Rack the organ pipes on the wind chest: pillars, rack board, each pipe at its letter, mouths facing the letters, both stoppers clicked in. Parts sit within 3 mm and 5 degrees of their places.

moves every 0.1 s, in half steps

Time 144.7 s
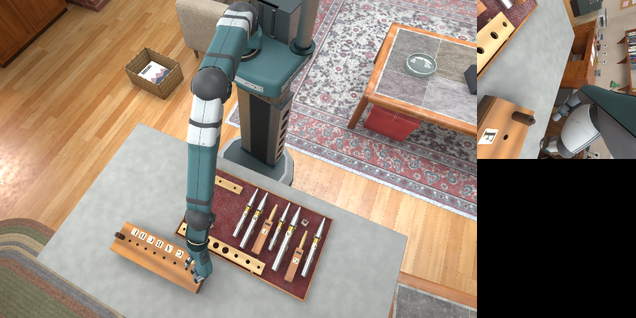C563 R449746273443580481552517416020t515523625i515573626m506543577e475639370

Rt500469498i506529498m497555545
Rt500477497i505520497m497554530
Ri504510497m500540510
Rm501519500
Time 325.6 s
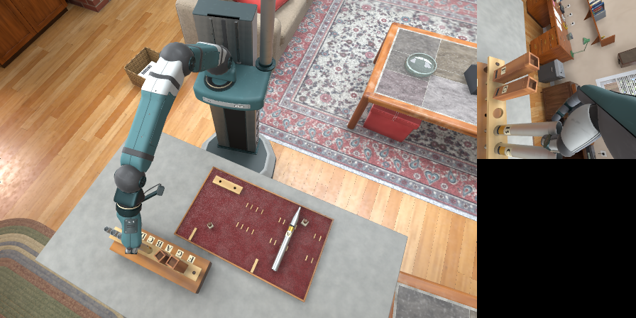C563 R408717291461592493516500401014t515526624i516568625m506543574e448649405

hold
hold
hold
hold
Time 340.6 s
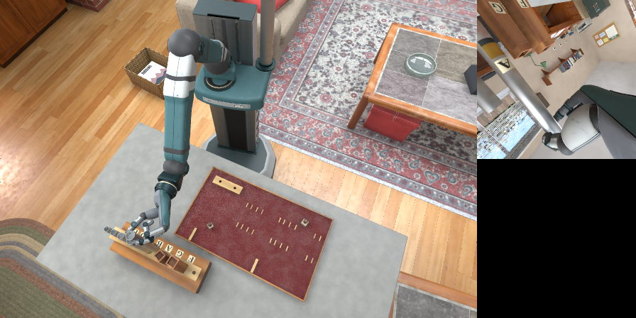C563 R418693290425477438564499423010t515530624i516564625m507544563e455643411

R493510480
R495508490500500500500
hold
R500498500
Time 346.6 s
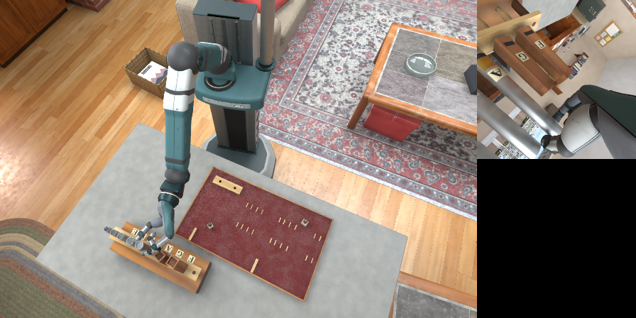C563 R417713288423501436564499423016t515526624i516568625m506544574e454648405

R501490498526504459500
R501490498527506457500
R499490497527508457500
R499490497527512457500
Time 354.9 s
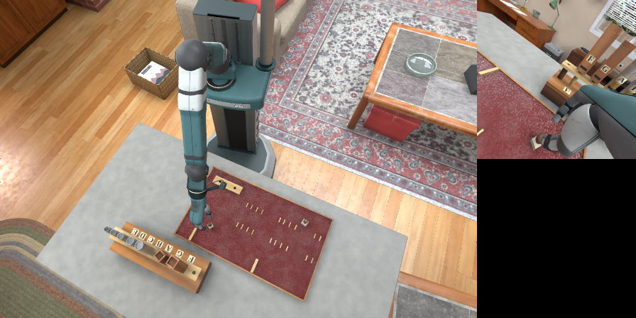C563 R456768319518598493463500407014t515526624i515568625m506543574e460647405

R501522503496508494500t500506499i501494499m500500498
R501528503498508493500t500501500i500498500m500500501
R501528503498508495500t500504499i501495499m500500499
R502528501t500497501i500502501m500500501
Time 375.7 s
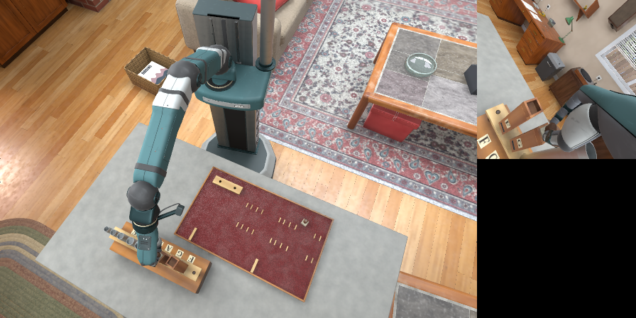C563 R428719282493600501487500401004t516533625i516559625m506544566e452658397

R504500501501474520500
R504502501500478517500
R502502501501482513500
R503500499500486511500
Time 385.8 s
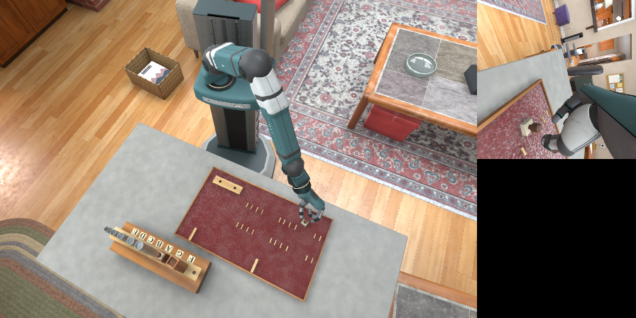C563 R551772322479585451592500461014t515527624i515567626m507544574e504659405

R499532502
R499530502
R500522500
hold
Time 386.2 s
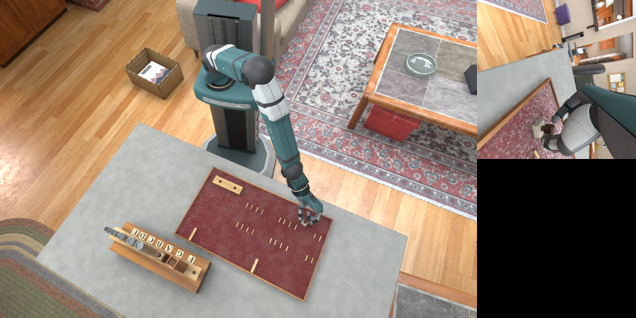C563 R551778322479585451592500461014t515527624i515567626m507544574e505663403

R500502500
hold
hold
Rt500505500i500494500
hold
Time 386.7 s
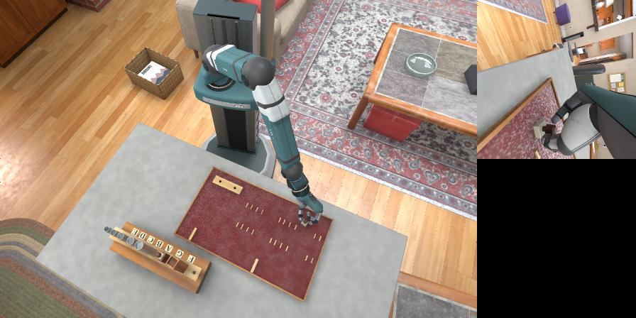C563 R551779322479585451592500461012t515528624i515566626m507544574e506663403

Rt500505500i500493500
Rt500504500i501493500
Rt500504500i501493500
Rt500502499i501496498m500500499
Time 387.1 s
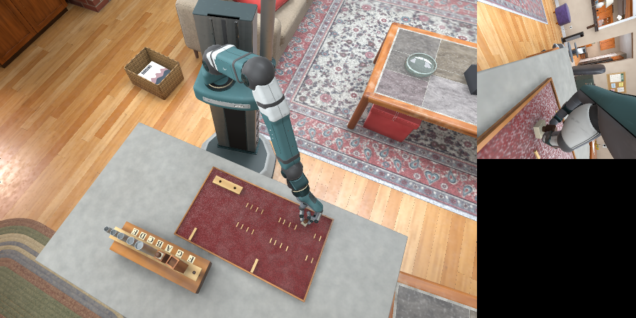C563 R551779322479585451592500461005t515531625i516559627m507544574e506663403

Rt500504499i500496498m500500497
Rt500503499
Ri500497499m500500497
Rm500500498
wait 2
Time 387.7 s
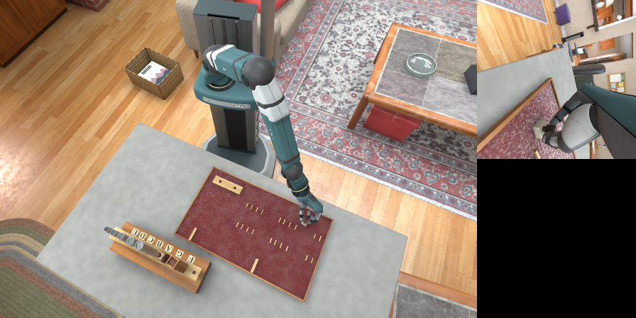C563 R551779322479585451592500461005t515531625i516558626m507544570e506663403

R498500499505504498500
R498500499510510495500
R499498497514514492500
R499498497516516491500
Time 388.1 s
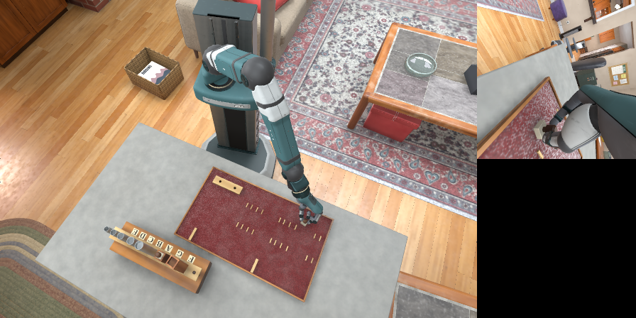C563 R551779322479589459589499454005t515531625i516558626m507544570e505663402

R500498496519520490500
R498500495519524488500
R498498495519526488500
R499498497518526487500t501504499i500498499m500500499
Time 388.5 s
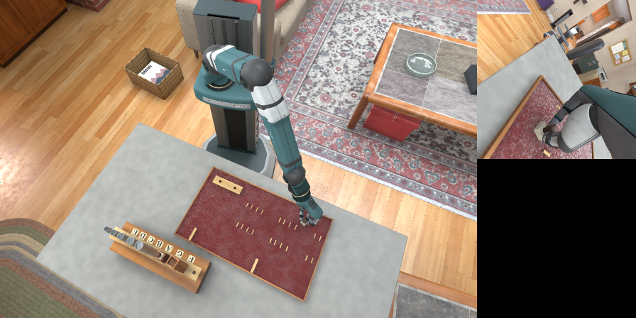C563 R551779322481595476579500439005t515531625i516558626m507544570e505663401

R500498496516526487500
R498500495516526487500
R498498495515528484500
R497500497515528484500
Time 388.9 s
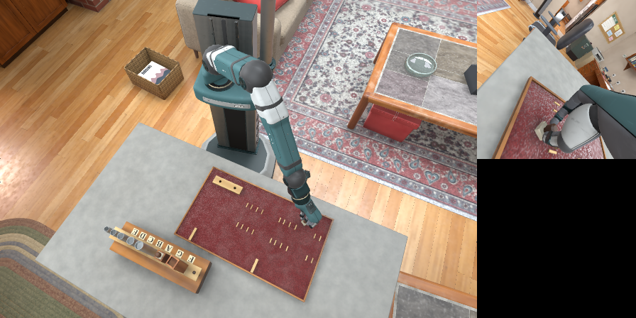C563 R551779321488599489567500426005t515532624i516559625m507544570e504664401

R496500499512528485500
R496500499510528485500
R496500499511528483500
R497500497510526485500
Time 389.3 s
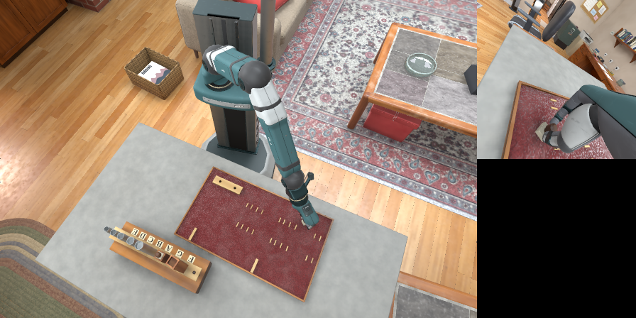C563 R551779321500600500548500412005t515532624i516559625m507544570e503664400

R496500499508524486500
R496500499505520487500
R498500499504516489500
R498500499503510493500
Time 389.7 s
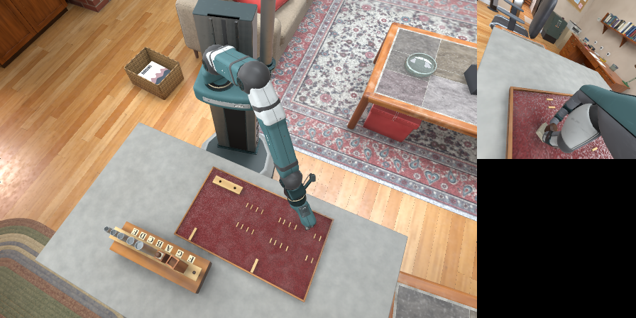C563 R551779321509600503536500407005t515532624i516559625m507544570e502664400

R498500499501506496500
hold
hold
Rt501503499
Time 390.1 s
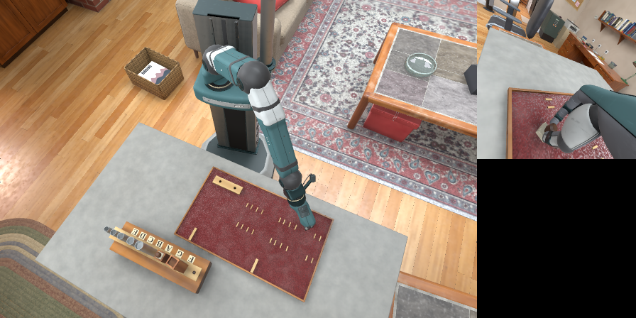C563 R550779321510599504534500406005t515532624i516559625m507544570e502664400

Rt500501500i500499500
Rt500499500i500501500
Rt500497500i500503500
Rt500496500i500504500
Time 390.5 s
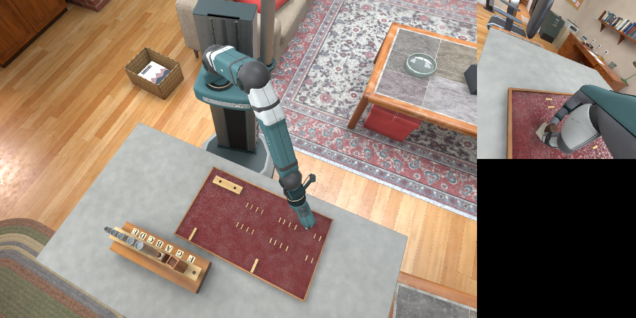C563 R550779321510599504534500406008t515530624i516561625m507544570e502664400

hold
Rt500499500i500503500m500500502
Rt500501500
hold
Rm500500502
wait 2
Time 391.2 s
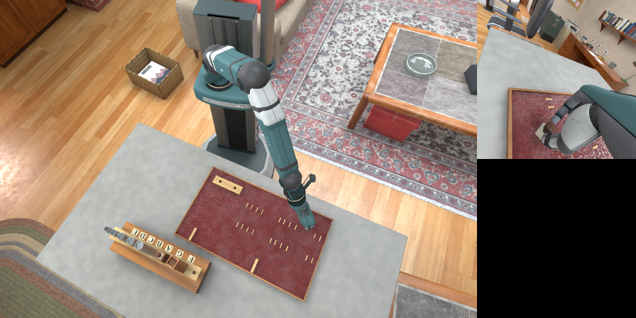C563 R550779321510599504534500406011t515529625i516564625m507544573e502664400

R503500503500498500500m499500501
R507500505
Rm500499501
Ri499500500
hold
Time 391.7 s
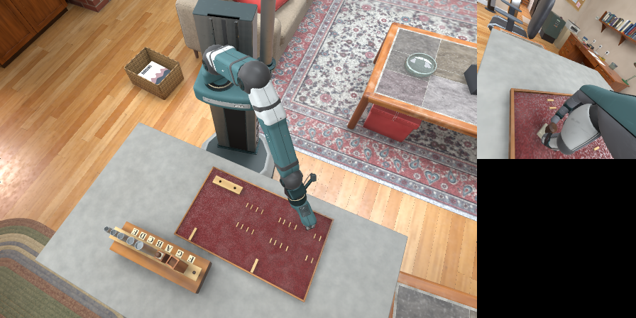C563 R551779322510599504535500406010t515529625i515565626m507543574e503664400

hold
Rt500506500i501495500
hold
Ri501494500
Rt500501500i500498500
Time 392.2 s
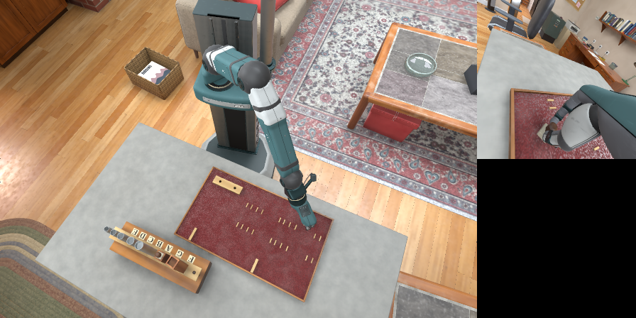C563 R551779322510599504535500406005t515533625i516561626m507543574e503664400

Rt500504498i500495498m500500499
Rt500507498i500494498m500500497
Rt500508498i501493498
Rm500500497
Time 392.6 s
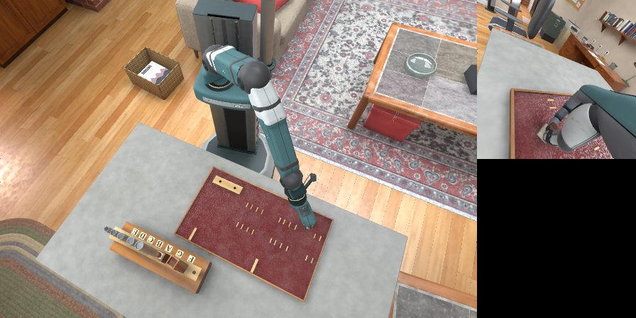C563 R551779322510599504535500406003t515533624i516560626m507543571e503664400

Rm500500497
Rm500500497
hold
R500492500m500500497
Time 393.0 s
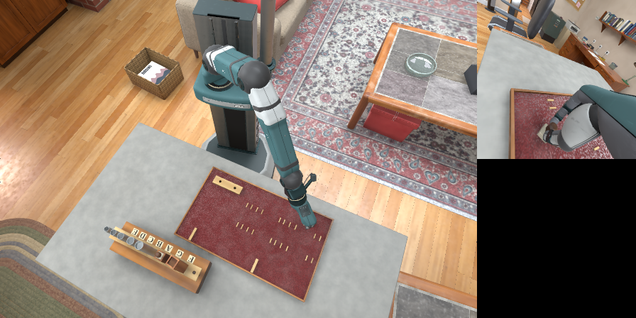C563 R551779322510599504535500406003t515534624i516560626m507543568e503664400

R500478500
R496460500
R488444498500502500500
R471436493500506500500
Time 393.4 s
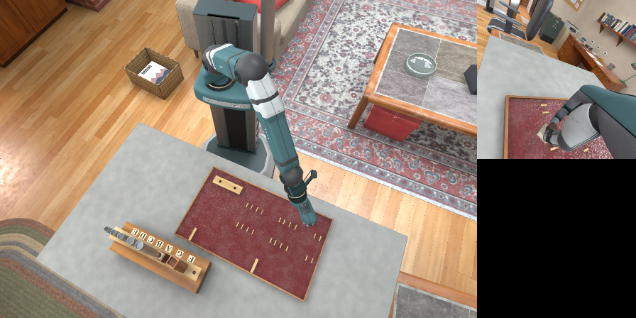C563 R550769321510599503534500406003t515534624i516560626m507544566e501659402

R446434486502510501500
R422436479500514500500
R410442477500516500500
R404448476500518500500
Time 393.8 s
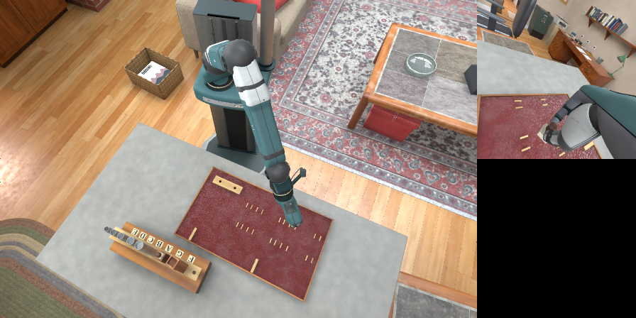C563 R533756317511599502524499403003t515534624i516560626m507544566e492650406

R402450476500520500500
R403450474500520500500
R403450474502518501500
R401448473500518500500
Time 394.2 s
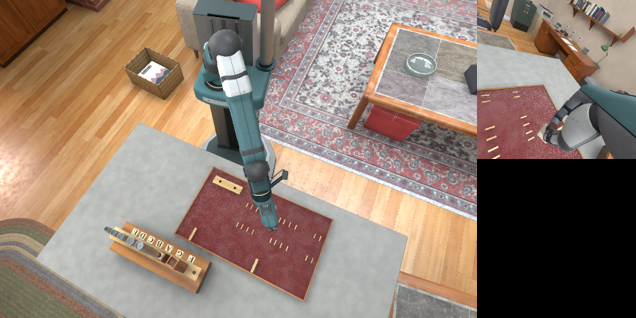C563 R516747312512599501512500401003t515534624i516560626m507544566e483644409

R401448473500518500500
R400450475500518500500
R400450475500520500500
R400450475500520500500
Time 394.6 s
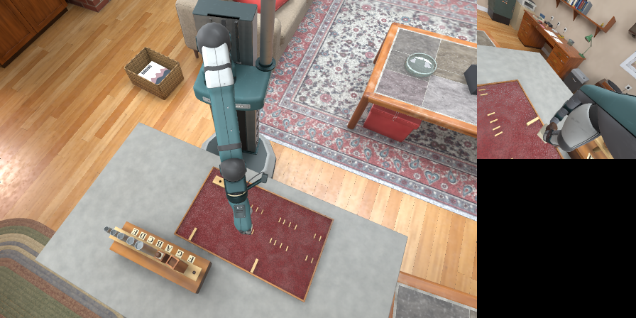C563 R496736307513599499498499400003t515534624i516560626m507544566e475641412

R400448475500518500500
R400448475500518500500
R400448475500518500500
R400450475500518500500
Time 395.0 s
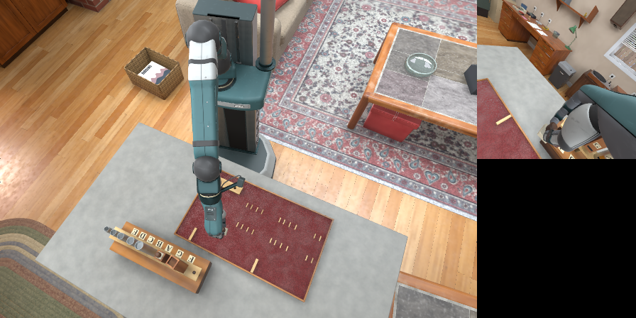C563 R473724301513599497483500402003t515534624i516560626m507544566e468639414

R400450475498518499500
R401450473498518499500
R402450471500516500500
R408458461500514500500
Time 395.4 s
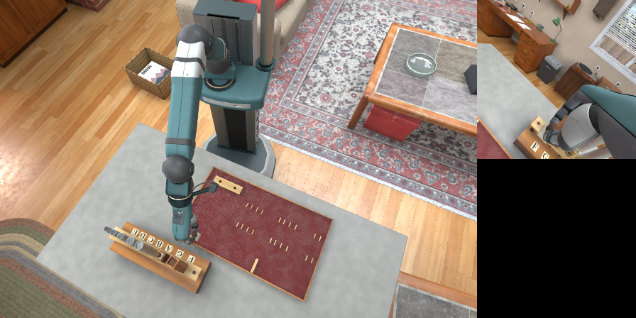C563 R453713295513599495470499404003t515534624i516560626m507544566e462641412

R418468445500512500500
R436480437500508500500
R456492441497506501500t502506498m500501499
R472500451
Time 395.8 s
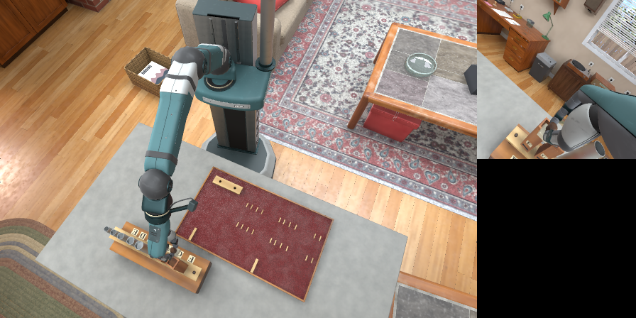C563 R442710284513599495465500406003t515534624i516560626m507544566e457651402

R480504462
R487510473
R489518483500502500500
R495516490
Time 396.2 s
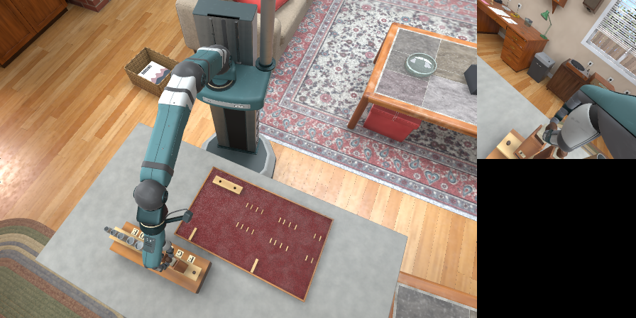C563 R438712277513599494464499407004t516533624i516560626m507545565e455658396

hold
hold
hold
hold
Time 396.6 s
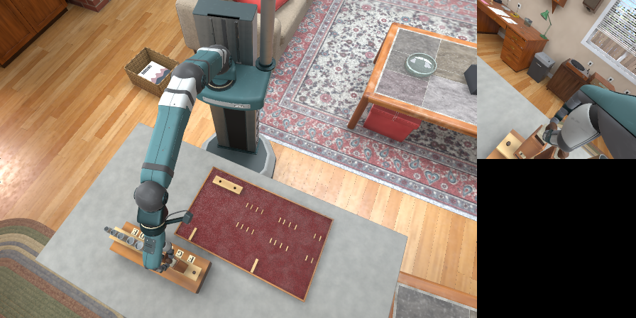C563 R438713277513599494464499407004t516533624i516560626m507545565e455659395

R499502502495494507500
R500504504494488511500
R502502505495492509500
Rt500506499
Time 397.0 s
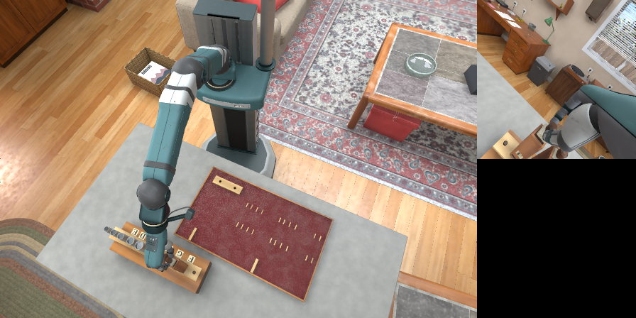C563 R438713277508599491470494405004t516533624i516560626m507545565e455656397

hold
hold
R500502500501502498500
R498506499501504496500
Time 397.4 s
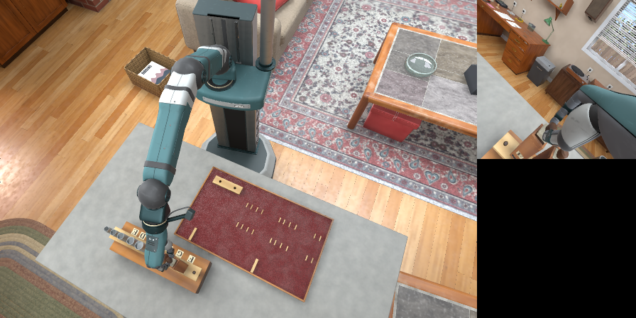C563 R438714277509599491469494405004t516533625i516560626m507545565e455656397

R499510497
R498510499
R500510500
R500512500
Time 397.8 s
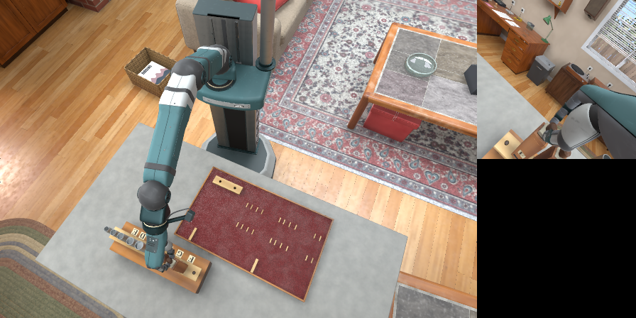C563 R438715277509599491468495405004t516533625i516560626m507545565e455657397

hold
hold
hold
R499502502503500499500
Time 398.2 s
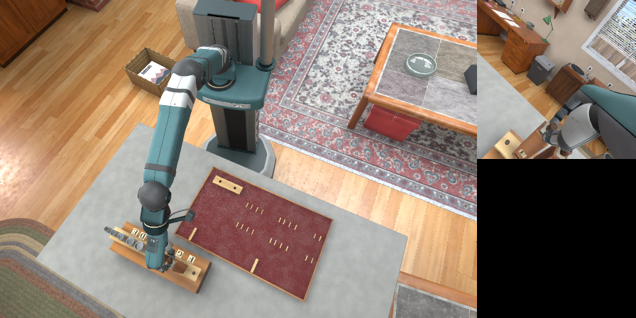C563 R438716277509599491468495405005t516533625i516560626m507545565e455657397

R500500500504500500500
R500500500507500498500
R502500501507500498500
R500500500507500498500
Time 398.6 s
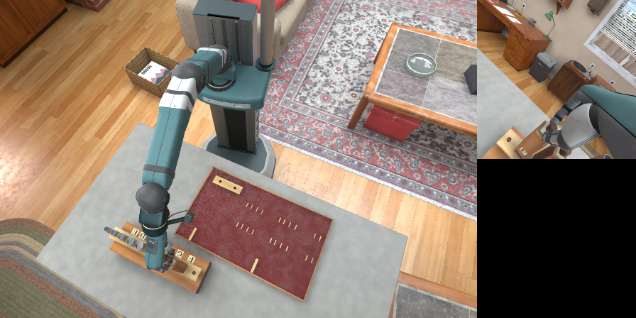C563 R438716277510599495468499405005t516533625i516560626m507545565e455659395

R501500498507500498500
R501500498509500499500
R502500501509500499500t500507498
R500500500507500498500
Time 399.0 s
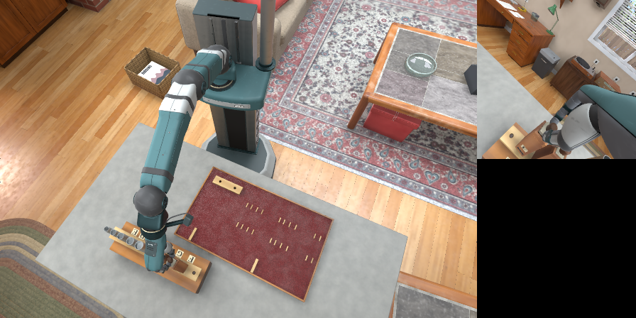C563 R438715278511599501468505405005t516533625i516560626m507545565e454663393

R501500498507500498500
hold
hold
hold
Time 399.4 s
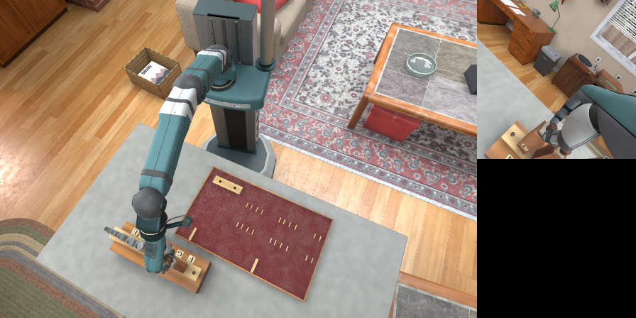C563 R438715277512599504468508406005t516533625i516560626m507545565e454666391

R501502503
R501504503
R501504503
hold
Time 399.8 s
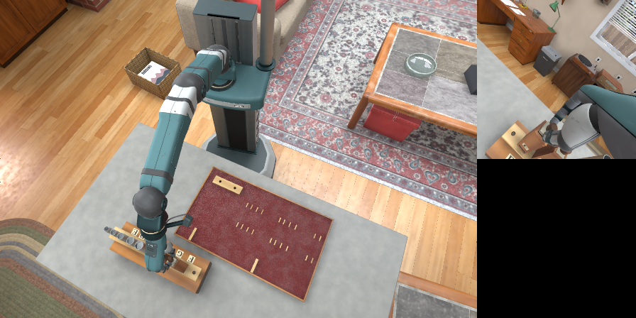C563 R439715278512599504468507406005t516533625i516559626m507545565e454665392

hold
R500500500
hold
R500498500
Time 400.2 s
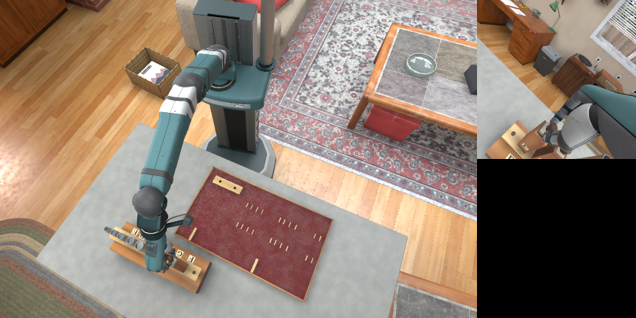C563 R439715278512599504468508406005t516533625i516560626m507545565e454665392

R500498500
R501498503
hold
R501500503
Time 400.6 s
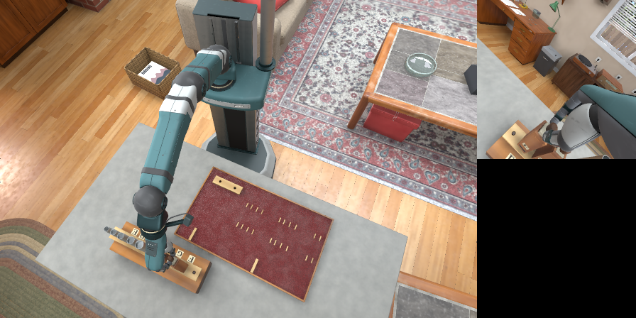C563 R439715278512599504468508406004t516533625i516560626m507545565e454664392

hold
hold
hold
hold
R500502500
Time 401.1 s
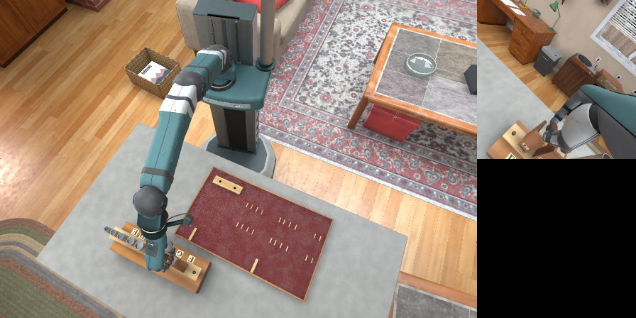C563 R439715278512599504468508406004t516533625i516560626m507545565e454664392

R500504500
R500506500
R500506500
R498504499
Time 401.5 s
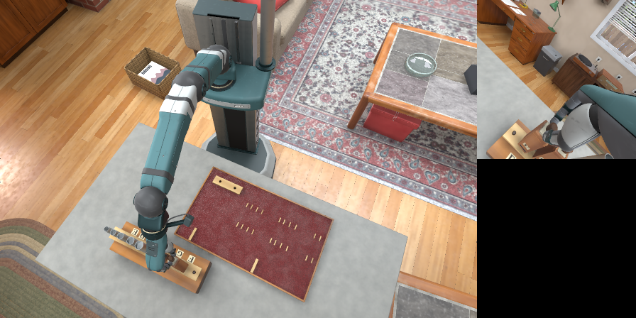C563 R439716278512599504468508406004t516533625i516560626m507545565e454664392

R499504497
hold
hold
hold
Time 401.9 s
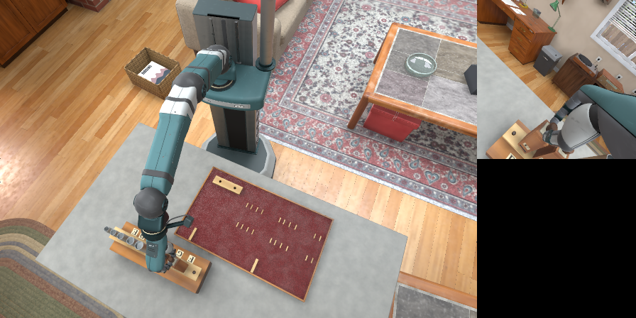C563 R439717278512599504468508406004t516533625i516560626m507545565e454665392

R500500500500494504500
R499500497500490506500
R500500496499486508500
R501500496501486509500
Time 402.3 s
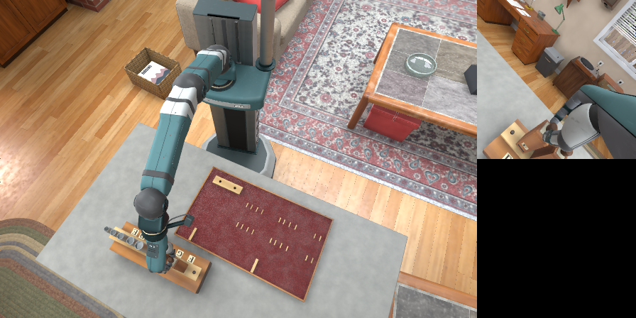C563 R439717278508600504474506404004t516533625i516560626m507545565e454665391

R501500496501486509500
R501500496500490506500
hold
Rt500507498i501494498m500500501
